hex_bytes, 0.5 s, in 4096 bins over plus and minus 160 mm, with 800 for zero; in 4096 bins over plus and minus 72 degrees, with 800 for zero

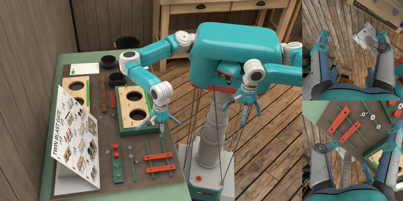R 54 935 866, -1 100 1, -20 -1 98, 74, tips 0 -47 124, 96 0 109, 0 40 124, -96 0 109. L 400 840 881, 0 100 0, -98 0 19, 126, tips 0 73 123, 73 0 123, 0 -73 123, -73 0 123. Base. Camera 1135, 1 67 75, 100 -2 0

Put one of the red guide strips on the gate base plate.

7F06F2CCF7FE801820AAC8008D07F98008008008007867F5800800800800800800800800800000800800800800800800800800800800800800800800800
